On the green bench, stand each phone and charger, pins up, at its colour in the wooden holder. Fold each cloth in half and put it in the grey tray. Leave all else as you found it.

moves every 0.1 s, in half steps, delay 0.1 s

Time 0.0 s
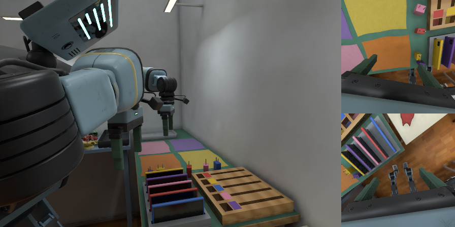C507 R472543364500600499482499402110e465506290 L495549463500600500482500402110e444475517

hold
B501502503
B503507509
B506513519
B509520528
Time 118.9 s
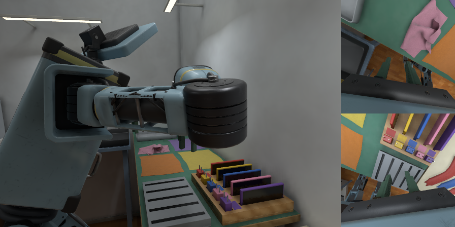C507 R513550403500600500578500437036e520508327 L440564532500600500551500414040e370494561

B500487566
B500488558
B500490547
B500493535
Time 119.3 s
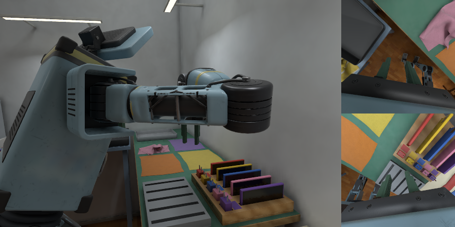C507 R517550420500600500589500454036e539508347 L420564532500600500567500426040e346494546

B500496521
B500498508
hold
hold
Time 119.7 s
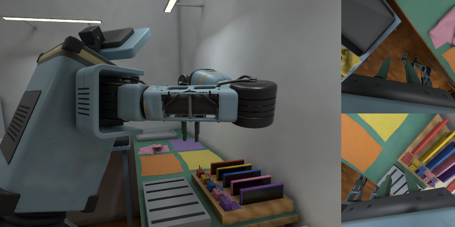C507 R517550426500600500592500461036e545508356 L412564531500600500573500431040e338494540

hold
hold
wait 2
L497500503500498500500
L493500506500496500500
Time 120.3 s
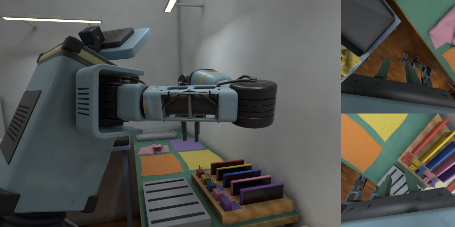C507 R517550426500600500592500460036e545508355 L413564531499600500572501431040e338494540

L490500507501494498500
L488500508503494499500e488502493
L484502511502492501500e486496492
L484502512500490500500e483500490
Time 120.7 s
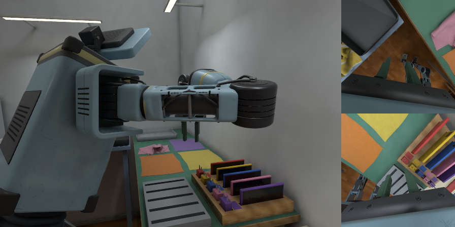C507 R517550426500600500592500460036e545508355 L411564533500600501575501434040e335495539

L481502513501490498500e475508487
L479502513501488498500e473512486
L477504512501486498500e474512484
L479506513500486496500e469518482
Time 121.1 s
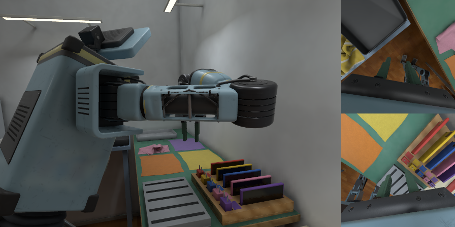C507 R517550426500600500592500460036e545508355 L407564535501600501580500440040e330496536

L478508510500486496500e470524480
L479510508498484495500e472526479
L482512505498484495500e474530480
L486514502496484494500e477534483
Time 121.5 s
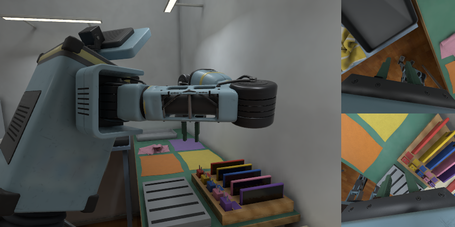C507 R517550426500600500592500460036e545508355 L402566538504600501586497449040e324501532

L488518497494486493500
L494520493494486493500e478542481
Re500504500 L502522490493488490500e485550485
L510522487491490490500e489556484
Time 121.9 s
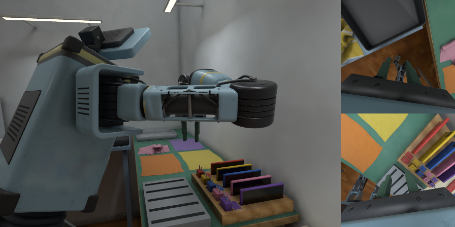C507 R518550426500600500592500460036e545508355 L400569537509600498591491459040e319509529

L521522483492490488500e497560488
L530526476490492487500e504562491
L537526470488496488500e511568494
L546518470490498487500e521566498
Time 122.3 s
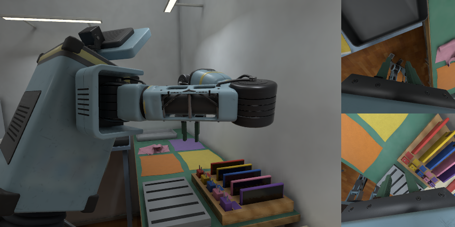C507 R517550426500600500592500460036e545508355 L404575534518598492592481467040e318521526

L553518464490502487500
L562516459489504484500
L569508458491508485500e544558509
L573504454493510486500e553552513
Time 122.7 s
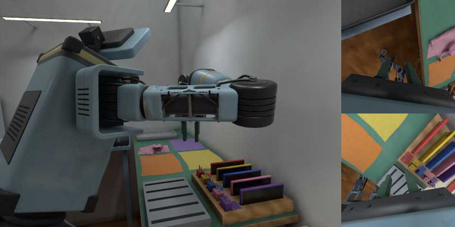C507 R517550426500600500592500460036e545508355 L415578526527595484589469468040e324536526

L577498449493512486500e561548516
L577494444495516487500e569544517
L578490443497520488500e576536521
L577486440499520488500e580526522
